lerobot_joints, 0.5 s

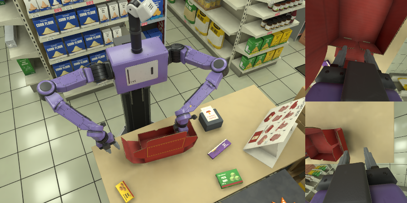R joints 133 80 30 123 -63 -66 56, 414 -283 933, 9 32 -94, -6 -94 -33, 46. L joints 102 36 58 110 -69 -75 -2, 442 125 889, 1 0 -100, -100 6 -1, 56. Torso joints 796. Base. Camera 1141 -296 2181, -60 21 -77, 35 94 -1
{"right_j1.pos": 133.4, "right_j2.pos": 79.9, "right_j3.pos": 29.5, "right_j4.pos": 122.9, "right_j5.pos": -62.8, "right_j6.pos": -65.7, "right_j7.pos": 56.2, "right_grip.pos": 49, "left_j1.pos": 101.8, "left_j2.pos": 36.4, "left_j3.pos": 57.8, "left_j4.pos": 110.0, "left_j5.pos": -68.7, "left_j6.pos": -74.5, "left_j7.pos": -1.6, "left_grip.pos": 59, "t1.pos": 795.6, "forward.pos": 0.0, "left.pos": 0.0, "turn_left.pos": 0.0}

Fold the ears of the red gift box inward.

{"right_j1.pos": 123.3, "right_j2.pos": 70.5, "right_j3.pos": 28.7, "right_j4.pos": 119.7, "right_j5.pos": -68.5, "right_j6.pos": -50.2, "right_j7.pos": 53.6, "right_grip.pos": 49, "left_j1.pos": 101.1, "left_j2.pos": 35.9, "left_j3.pos": 57.6, "left_j4.pos": 109.0, "left_j5.pos": -68.8, "left_j6.pos": -74.4, "left_j7.pos": -2.0, "left_grip.pos": 60, "t1.pos": 795.1, "forward.pos": 0.0, "left.pos": 0.0, "turn_left.pos": 0.0}
